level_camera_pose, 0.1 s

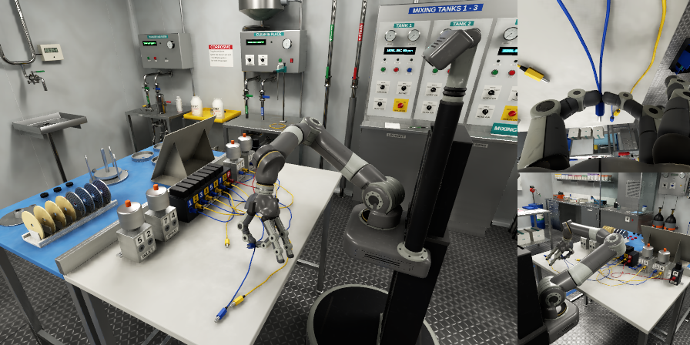R -18 612 748, -15 93 -33, 82 -6 -57, 1, tips 0 -17 158, 30 108 169, 0 8 160, -30 108 169. Base. Camera 668, -1 42 91, 100 2 0
R496653437485593467582494443001t500500500i500500500m500500500r500500500 B500500500

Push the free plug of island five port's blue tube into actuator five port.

R496650437485593467581493442008t500496499i500510493m500507500r500510493
